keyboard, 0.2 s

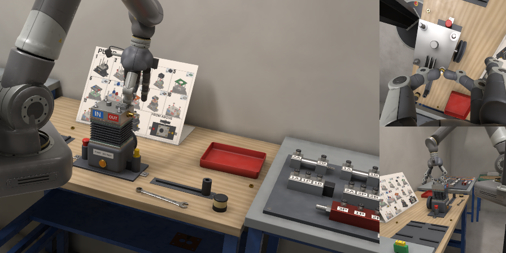R -135 594 1568, -12 99 -12, 9 13 99, 5, tips 0 -17 158, 30 104 172, 0 12 160, -30 103 172. Base. Camera 1596, 4 39 92, 100 -9 0

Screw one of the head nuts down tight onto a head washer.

> k2 e21 l3 x5 index 0 -2 1 ring 0 -5 2
